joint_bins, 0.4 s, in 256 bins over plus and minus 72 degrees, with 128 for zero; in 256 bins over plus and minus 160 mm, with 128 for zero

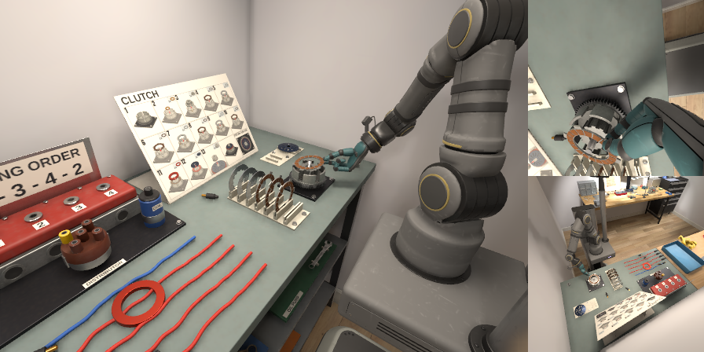R joints 44 11 -14 133 59 59 52, 366 -163 85, 85 50 -14, -17 1 -99, 0, tips 13 33 105, 14 43 105, 5 38 54. Torso joints 493. Base. Camera 121 536 452, 48 -72 -51, -82 -57 3

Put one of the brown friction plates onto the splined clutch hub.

128 128 128 128 128 127 128 0 128 128 128 128 128 128 128 128 128 128 128 128 128
